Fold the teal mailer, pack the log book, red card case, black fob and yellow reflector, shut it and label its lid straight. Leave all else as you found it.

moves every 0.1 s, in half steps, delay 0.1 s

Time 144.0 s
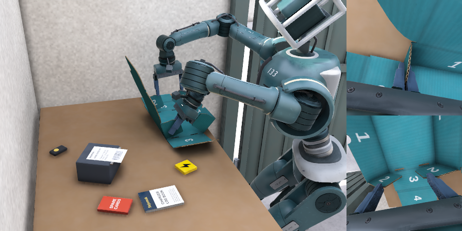C528 R499670620509600503406510468098e558605655 L498684557445582483470499595002e518604502

R500510500
hold
L499500502
hold
hold
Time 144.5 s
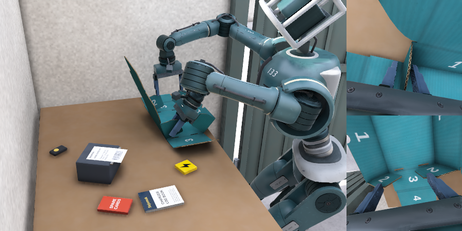C528 R499670620509600503406509468098e558605656 L498684557445582483470499595030e518604502

L500498500
L504494501
R502510501500500497497 L509486502498500499500
R500510500 L516476506
R500510500500500497491 L524466509
R498510499501500498500 L531454510
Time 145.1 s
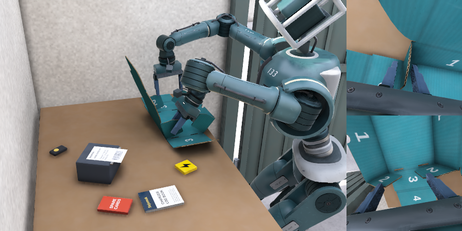C528 R499670620509600503406509468095e558605655 L501681558446582483470500595030e518602502

R498510499501500498492 L536446507501500498497e513464500
R497510497500500500500 L538450498504500493500e510464485
R497510497500500500491 L536456485506500487495
R495512496499500502500 L533466470510500482500
R494510498499500502490 L532476459511500478496
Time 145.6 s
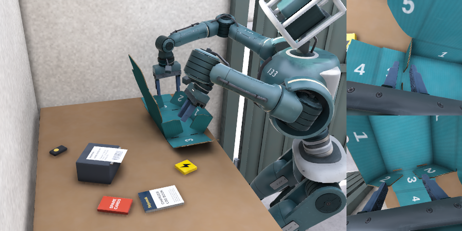C528 R498671619508600503406509468072e558605655 L511667557451586486470498595025e520594495

R497512497 L530484445514500470500
R497510497500500500490 L529490436517502467496
R497512497500500500500 L528492432518502466500
R496512499499500502489 L528494432517500464497
R497512497499500502500 L525502435514500467500e524526395
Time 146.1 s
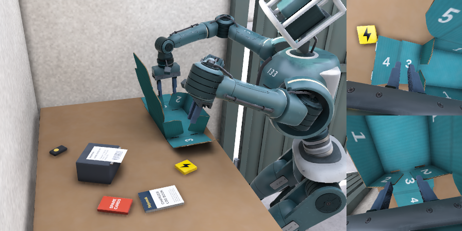C528 R497672618507600502406507468049e557606655 L519663541477597501470492595014e521598465

R498512499500500503487 L524510437512502473500
R498512499499500504500 L523520441510500482500
R498512499497500503487 L519528448506500487500
R498514499497500503500 L514534457
R500514500500500503489 L510532466500500497500
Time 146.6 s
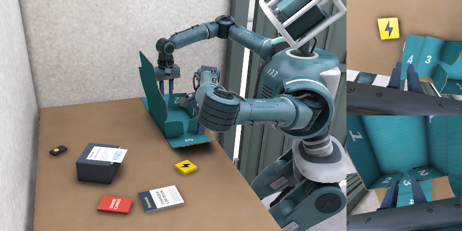C528 R496674618503600501405503468021e558607656 L526668526496599510468489594014e529606445

R500514500500500503500 L506526477
R500514500497500503496 L503518484
R501514498 L501510493
R501512498499500502500
hold
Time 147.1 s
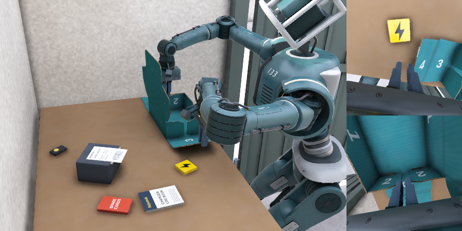C528 R496675618500600500405500468007e559608657 L527673521496599510468489594014e530609442

hold
L502528504
L504552511503498500500
L499538520507498501500
L493510528513500506503
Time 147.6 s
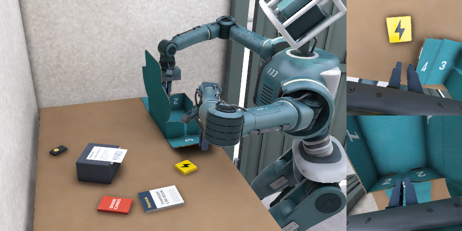C528 R496675618499600500405499468007e559608657 L528680522496599511468488594014e529613443

L490494528516500506500
L492490522515500504506
L492486519512500505500
L492480522510500503509e501490498
L491474526509500502500e497484503
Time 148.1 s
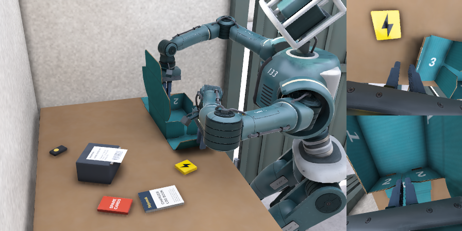C528 R496675617499600500405499468007e559608657 L526677528492597523468475592024e529613442

L489470532509500502514
L485474540512500505500
L482480550516500506520
L477490562523500506500
L474498572529500509520
